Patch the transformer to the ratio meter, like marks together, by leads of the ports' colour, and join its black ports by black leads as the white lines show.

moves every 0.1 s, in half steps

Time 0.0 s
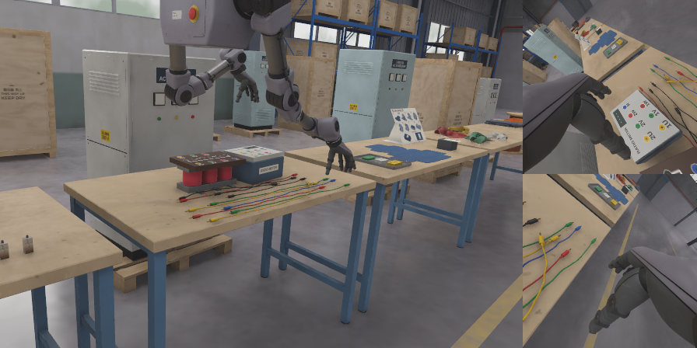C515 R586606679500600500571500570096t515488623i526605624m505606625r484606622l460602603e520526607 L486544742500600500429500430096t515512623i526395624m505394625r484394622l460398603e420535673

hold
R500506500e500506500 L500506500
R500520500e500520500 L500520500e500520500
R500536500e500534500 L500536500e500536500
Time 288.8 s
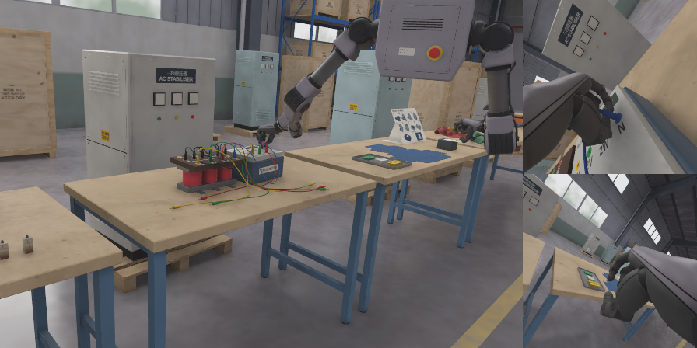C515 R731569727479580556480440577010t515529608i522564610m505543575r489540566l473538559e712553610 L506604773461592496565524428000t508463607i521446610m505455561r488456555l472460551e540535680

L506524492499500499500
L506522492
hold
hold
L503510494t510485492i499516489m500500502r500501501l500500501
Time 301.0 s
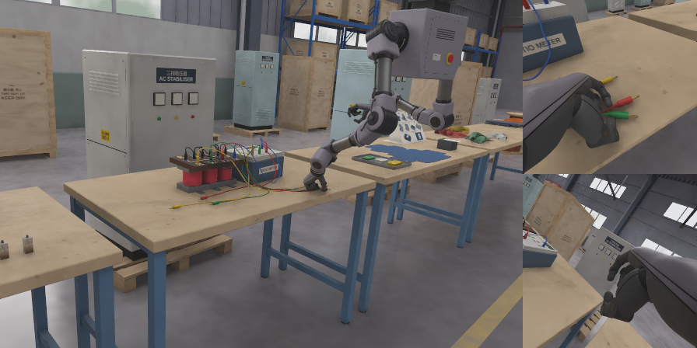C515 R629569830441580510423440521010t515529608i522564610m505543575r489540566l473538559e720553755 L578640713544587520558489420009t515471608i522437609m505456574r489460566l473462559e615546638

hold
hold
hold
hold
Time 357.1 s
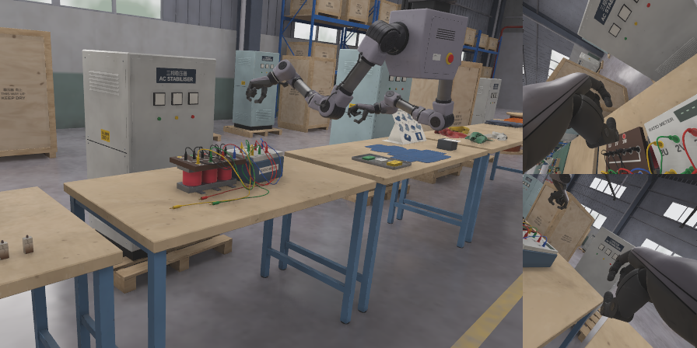C515 R629569830441580510423440521010t515529608i522564610m505543575r489540566l473538559e720553755 L492548757466591478582518446010t515471608i522436609m505456574r489460566l473463560e579543702

L548524535504546485500
L546534533506546486500
L548538535507546487500
L553542535509546489500
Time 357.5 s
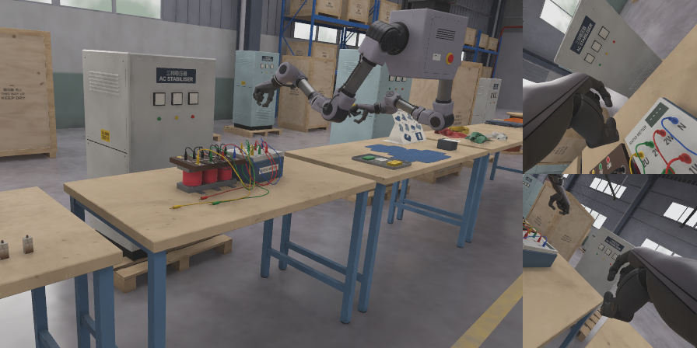C515 R629569830441580510423440521010t515529608i522564610m505543575r489540566l473538559e720553755 L501553764469595490563513424010t515471608i522436609m505456574r489460566l473463560e581546697

L562544535511546489500
L569544534516546488500
L572542531519546488500
L577540528523544489500
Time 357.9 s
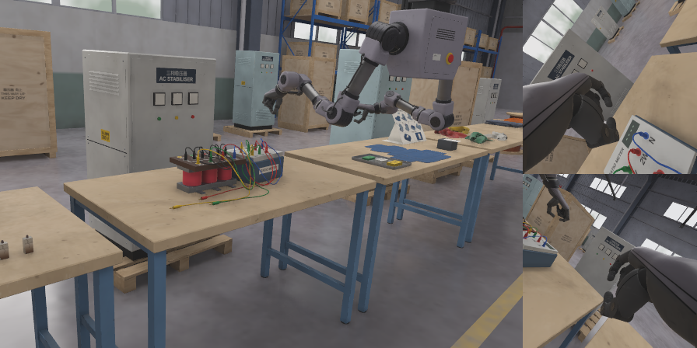C515 R629569830441580510423440521010t515529608i522564610m505543575r489540566l473538559e720553755 L515561772476597508535516408010t515471608i522436609m505456574r489460566l473463560e585549690

L583538525526542489500
L589532523527540488500
L592526517531536486500
L592518514533532485500
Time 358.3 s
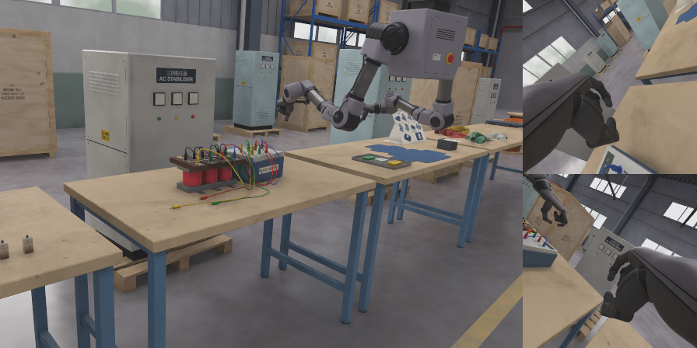C515 R629569830441580510423440521010t515529608i522564610m505543575r489540566l473538559e720553755 L537569779491593535505535406010t515471608i522436609m505456574r489460566l473463560e591552680

L588510507533528485500
L582504504533524485500
L568500498529516486500
L548498498523510489500
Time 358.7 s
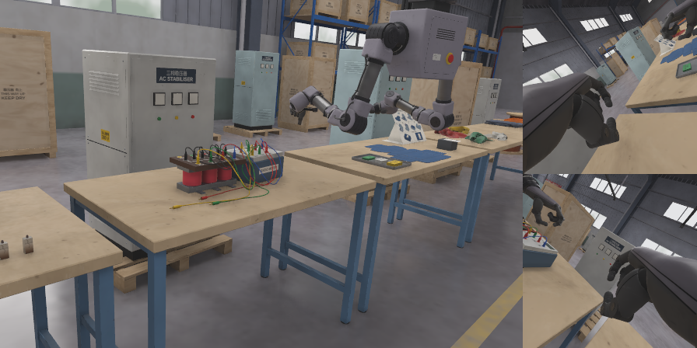C515 R629569830441580510423440521010t515529608i522564610m505543575r489540566l473538559e720553755 L553569781506585553494553416010t515471608i522436609m505456574r489460566l473463560e596553671

L524500499
R500502500
L500502500
hold
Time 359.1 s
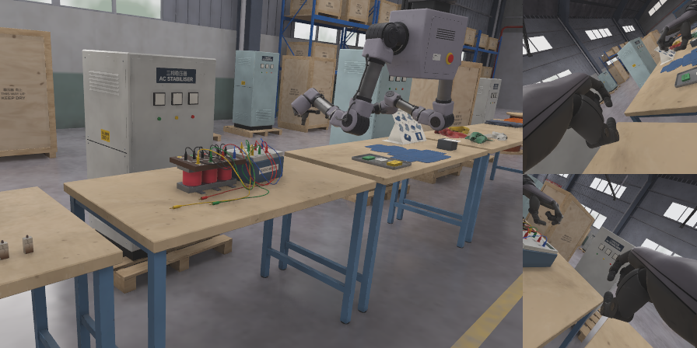C515 R629569830441580510423440521010t515529608i522564610m505543575r489540566l473538559e720553755 L558569781510580559493560420010t515471608i522436609m505456574r489460566l473463560e597553669

L500502500501500499500
L500500500
B500501500
B500505500
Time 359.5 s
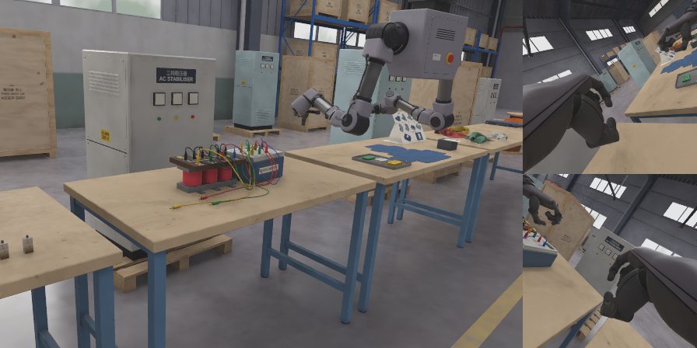C515 R629569830441580510423440521010t515529608i522564610m505543575r489540566l473538559e720553755 L558569781511580559493560420010t515471608i522436609m505456574r489460566l473463560e597553668

B501509500
B501514500
B502518500
B502523500
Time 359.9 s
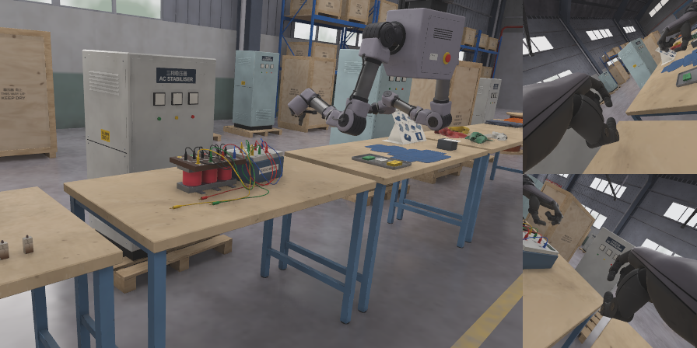C515 R624569827441580510423440521010t515529608i522564610m505543575r489540566l473538559e716553752 L553569778511580559494560420010t515471608i522436609m505456574r489460566l473463560e592553666

B502527500
B502532500
R500500500 B503535500
B503539500
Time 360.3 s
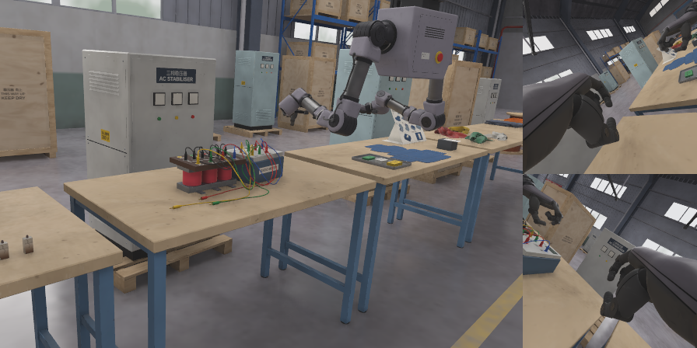C515 R614569821441580510423440521010t515529608i522564610m505543575r489540566l473538559e704553746 L544569772511580559494560420010t515471608i522436609m505456574r489460566l473463560e581553659

B504543500
B504546499
B504549499
B504553500
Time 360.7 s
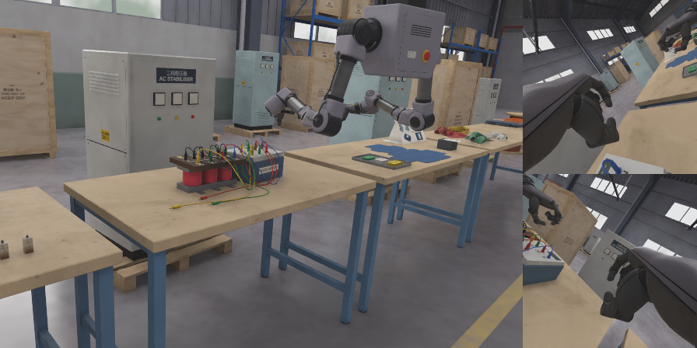C515 R598569812441580510423440521010t515529608i522564610m505543575r489540566l473538559e687553736 L527569763511580559493560420010t515471608i522436609m505456574r489460566l473463560e564553649

B504556500
B505560500
B505563500
B505564500
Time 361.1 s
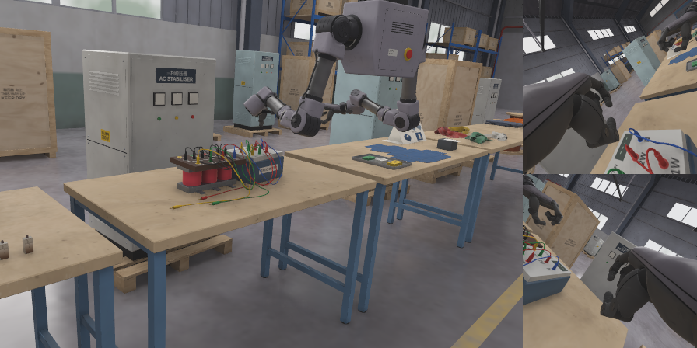C515 R576569799441580510423440521010t515529608i522564610m505543575r489540566l473538559e665553723 L506569750511580559493560420010t515471608i522436609m505456574r489460566l473463560e542553636

B506566499
B506569499
B506571500
B505571500
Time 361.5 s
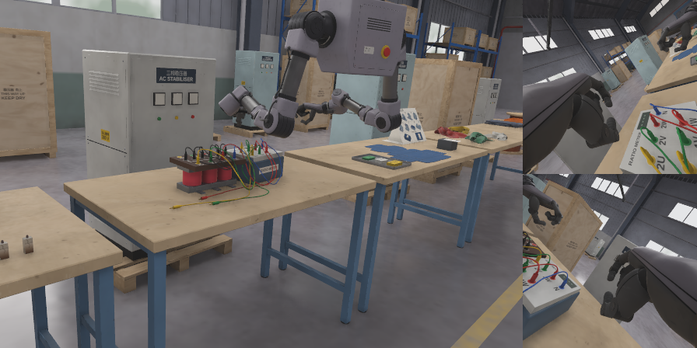C515 R548569783441580510423440521010t515529608i522564610m505543575r489540566l473538559e639553708 L477569733511580559493560420010t515471608i522436609m505456574r489460566l473463560e516553621

B506573500
B506575500
B506575500
B506576499
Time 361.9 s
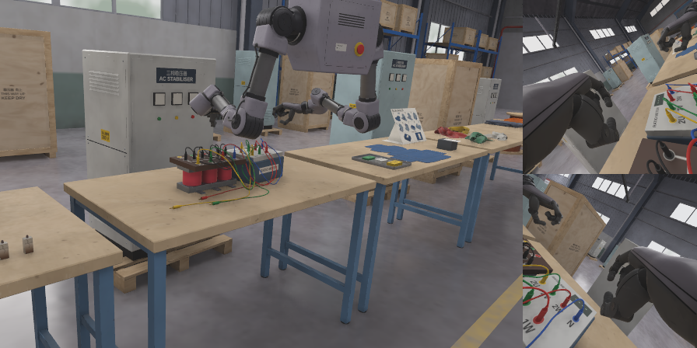C515 R523569769441580510423440521010t515529608i522564610m505543575r489540566l473538559e611553691 L453569719511580559493560420010t515471608i522436609m505456574r489460566l473463560e488553605

B506575499
B506575500
B506575500
B506574500
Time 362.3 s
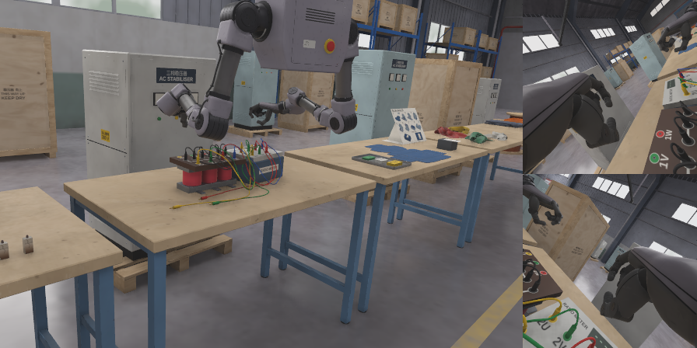C515 R492569750441580510423440521010t515529608i522564610m505543575r489540566l473538559e583553675 L421569701511580559493560420010t515471608i522436609m505456574r489460566l473463560e460553589

B506574500
B506573500
B506570499
B506569499
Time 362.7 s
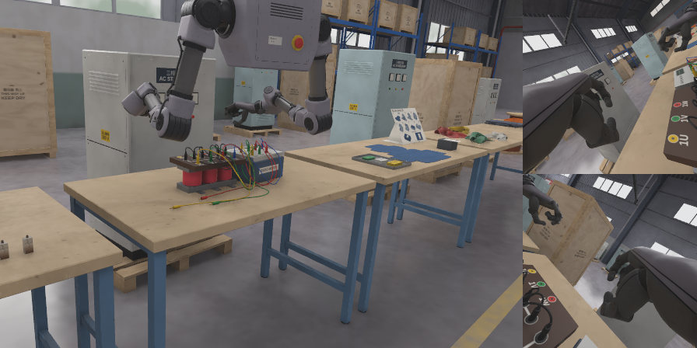C515 R464569734441580510423440521010t515529608i522564610m505543575r489540566l473538559e556553659 L394569685511580559493560420010t515471608i522436609m505456574r489460566l473463560e432553573

B506569500
B505565500
B505562500
B505560500
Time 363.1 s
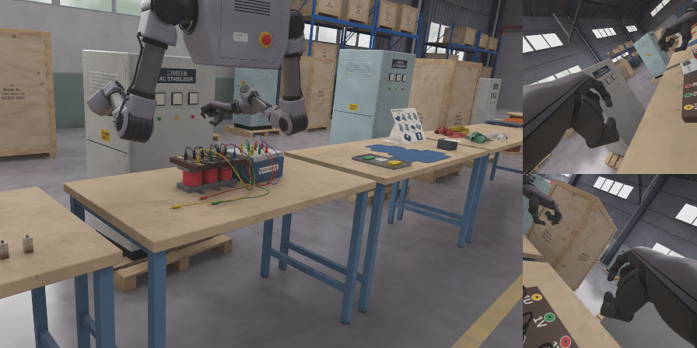C515 R439569720441580510423440521010t515529608i522564610m505543575r489540566l473538559e531553644 L368569671511580559493560420010t515471608i522436609m505456574r489460566l473463560e407553558

B505558500
B504555499
B504551499
B504549500
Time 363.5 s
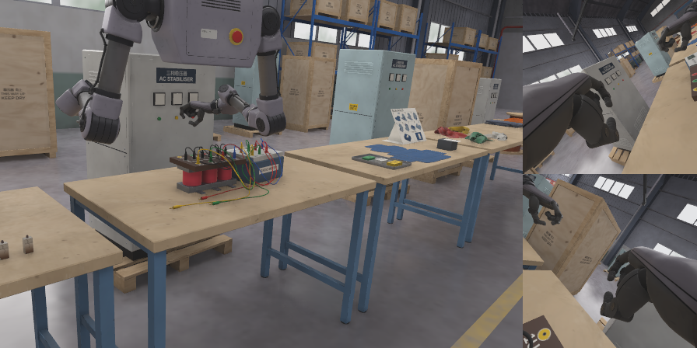C515 R419569708441580510423440522010t515529608i522564610m505543575r489540566l473538559e510553632 L348569659511580559493560420010t515471608i522436609m505456574r489460566l473463560e386553546

B504546500
B503542500
B503538500
B503533500
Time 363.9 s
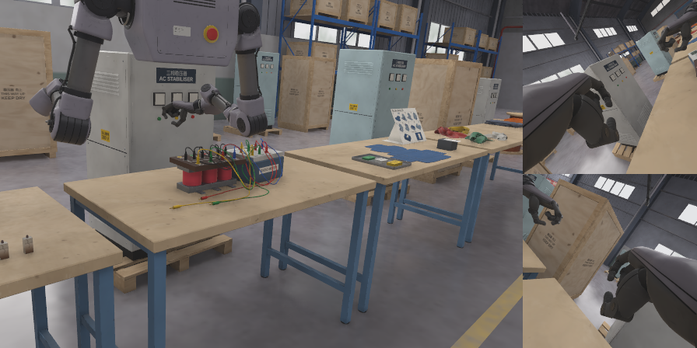C515 R402569698441580510423440522010t515529608i522564610m505543575r489540566l473538559e494553623 L331569649511580559493560420010t515471608i522436609m505456574r489460566l473463560e370553537

B503530500
B502526500
B501521500
B501516500
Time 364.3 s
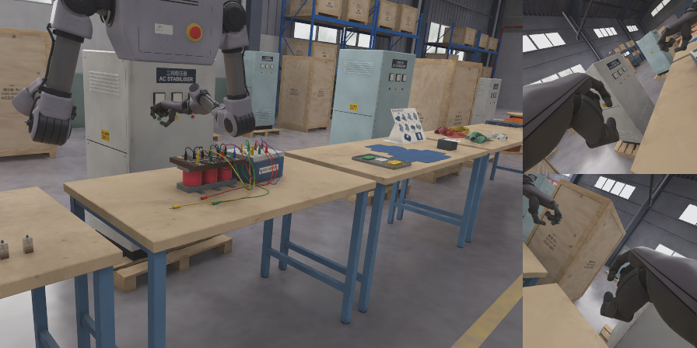C515 R393569693441580510423440522010t515529608i522564610m505543575r489540566l473538559e484553617 L322569644511580559493560420010t515471608i522436609m505456574r489460566l473463560e360553531

B501512500
B501508500
hold
hold
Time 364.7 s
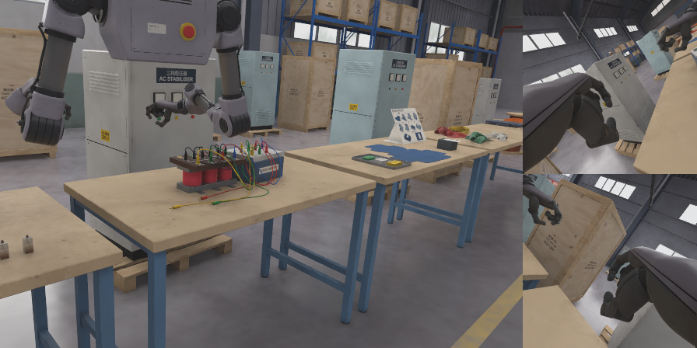C515 R389569691441580510423440522010t515529608i522564610m505543575r489540566l473538559e480553615 L318569642511580559493560420010t515471608i522436609m505456574r489460566l473463560e356553529

hold
R513486490499504499500
R526472478497508494500
R547468465493514490500
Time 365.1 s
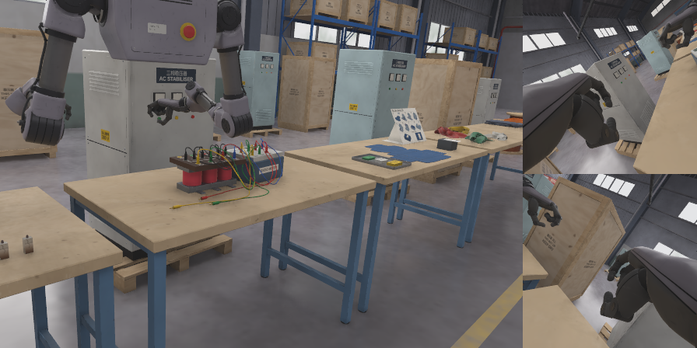C515 R391567690442580511423441523010t515529608i522564610m505543575r489540566l473538559e483553613 L318569642511580559493560420010t515471608i522436609m505456574r489460566l473463560e356553530

R560470456486520488500
R574482447480526486500
R583496445478530483500
R589508445476532481500
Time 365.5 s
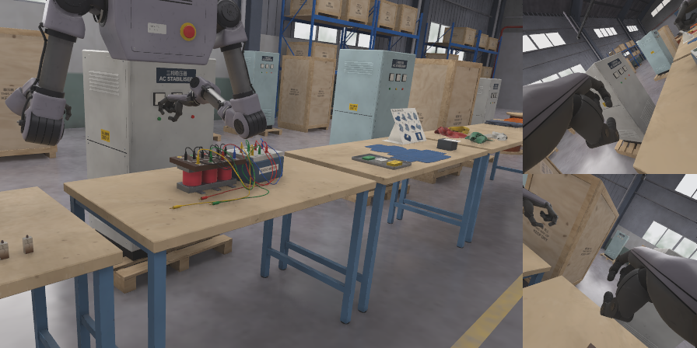C515 R408562678453588510423454545010t515529608i522564610m505543575r489540566l473538559e496550600 L318569642511580559493560420010t515471608i522436609m505456574r489460566l473463560e356553529

R589520445476530484500
R589532448478526486500
R587542449479522487500
R583548453482520487500
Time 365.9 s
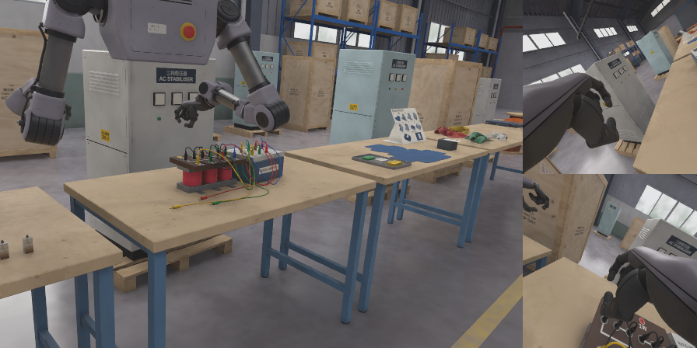C515 R427569666464593503431472566010t515529608i522564610m505543575r489540566l473538559e514540588 L318569642511580559493560420010t515471608i522436609m505456574r489460566l473463560e356553529

R579554455482518487500
R578562457480516488500
R573566463482514487500
R568574467482512487500
